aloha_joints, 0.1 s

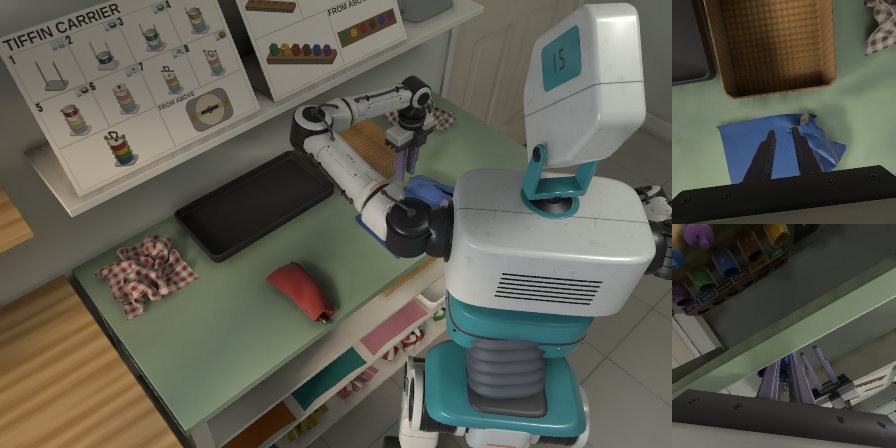R joints 63 18 -125 104 122 64 -18, 430 115 808, 68 73 0, -58 54 62, 14. L joints 102 47 -104 99 97 -84 -83, 476 237 870, 0 0 -100, 73 -68 0, 30. Torso joints 293. Base. Camera -703 302 1942, 67 7 -74, 11 -99 0
[1.773, 0.827, -1.808, 1.733, 1.691, -1.460, -1.440, 0.23, 1.094, 0.313, -2.180, 1.818, 2.126, 1.115, -0.317, 0.11, 0.293, 0.000, 0.000, 0.000]

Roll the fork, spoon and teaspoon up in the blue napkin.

[1.773, 0.827, -1.808, 1.734, 1.692, -1.460, -1.440, 0.23, 1.111, 0.298, -2.204, 1.820, 2.139, 1.136, -0.468, 0.07, 0.293, 0.000, 0.000, 0.000]
